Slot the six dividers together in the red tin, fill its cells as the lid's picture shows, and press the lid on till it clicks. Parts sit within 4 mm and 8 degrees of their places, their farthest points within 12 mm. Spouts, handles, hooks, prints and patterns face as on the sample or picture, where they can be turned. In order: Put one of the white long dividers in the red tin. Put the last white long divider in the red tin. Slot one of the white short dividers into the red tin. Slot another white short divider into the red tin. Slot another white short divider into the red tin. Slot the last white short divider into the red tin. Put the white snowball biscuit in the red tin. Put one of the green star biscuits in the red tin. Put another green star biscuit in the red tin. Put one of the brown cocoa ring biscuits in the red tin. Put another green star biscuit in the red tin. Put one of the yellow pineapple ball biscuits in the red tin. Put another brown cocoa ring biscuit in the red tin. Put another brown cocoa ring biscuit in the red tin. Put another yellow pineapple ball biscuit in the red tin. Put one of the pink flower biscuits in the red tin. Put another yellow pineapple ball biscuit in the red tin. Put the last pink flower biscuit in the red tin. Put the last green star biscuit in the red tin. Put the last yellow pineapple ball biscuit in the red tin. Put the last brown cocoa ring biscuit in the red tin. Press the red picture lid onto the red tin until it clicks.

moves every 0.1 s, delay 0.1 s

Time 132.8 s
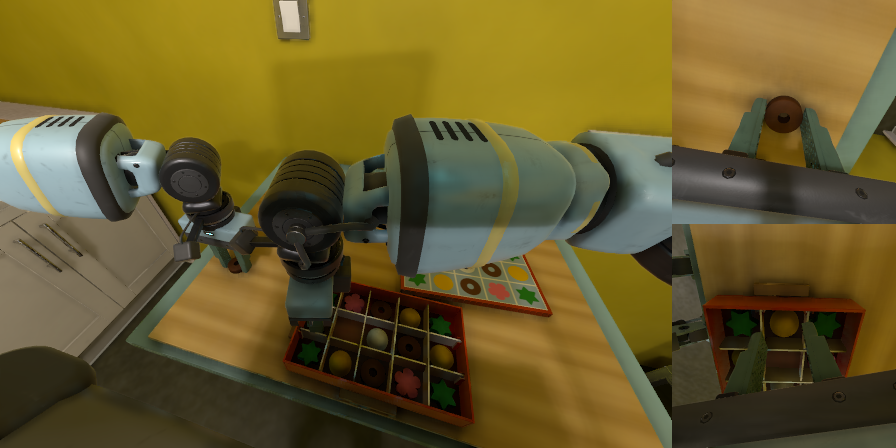C544 R494589293499600500502500600036e569526278 L451600322500600499404500527035e381529293 E515544

hold
hold
hold
L500499500
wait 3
R508500503500503500500 L500492500
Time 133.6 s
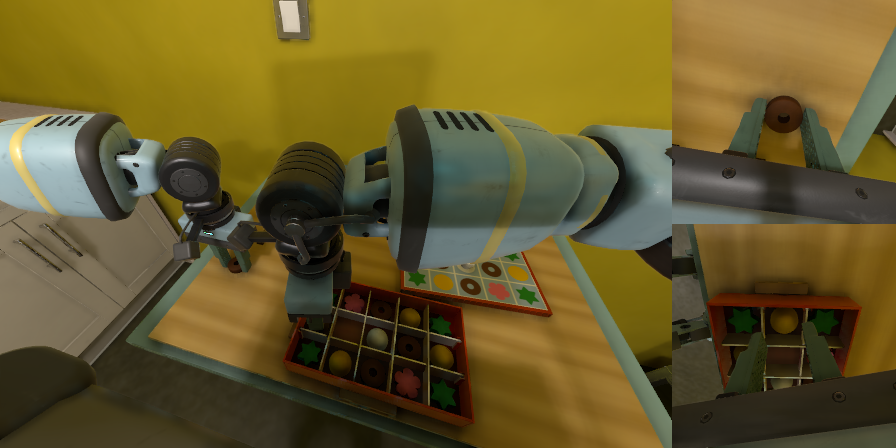C544 R494588293499600500502500600036e569525278 L451599322500600499404500527035e381528293 E515544

R518499507500507500500 L500483499
R528499511500511500500 L506474496501500500500e502487498
R535499514500514500500 L513471492
R540499515500515500500 L523479486
R542500517500516500500 L532490480
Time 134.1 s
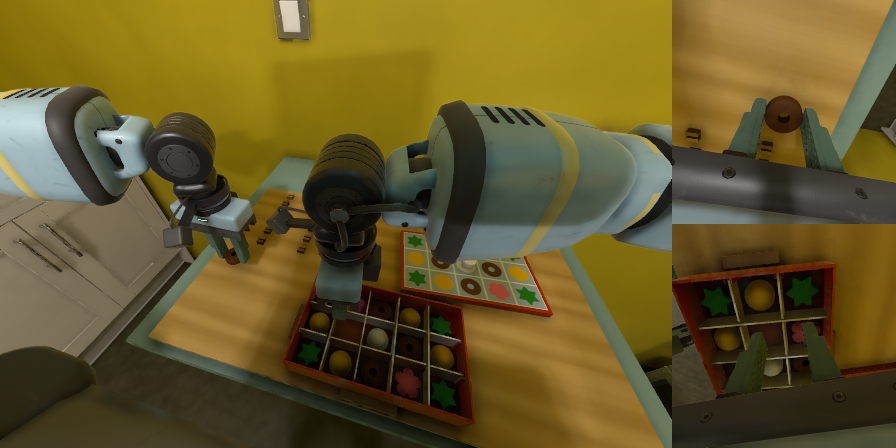C544 R505587297499600500517500598036e579525276 L453589321500600500404500527035e382524293 E515544

R542500518500517500500e530498488 L536496478e528488516
R542500517500517500500e528497487 L537499477e530487516
R542499517500516500500 L537500477e532487515
R542500517500516500500 L537501477
R542500517500517500500 L537500478499500500497
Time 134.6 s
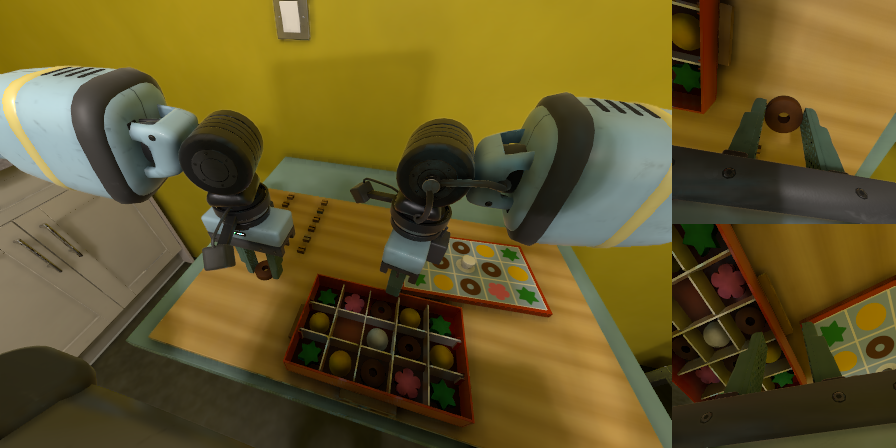C544 R528587306499600500547501588036e596525269 L473586309500600500404500527035e397517301 E515544

R541500517500517500500 L537500478499500500509
R542500517500516499500 L537500478500500499500e539492510
R542500517500516499500 L536500478500500499497e540490507
R540501516500516500500 L535500478500500499509
R537503515500515500500 L533501480
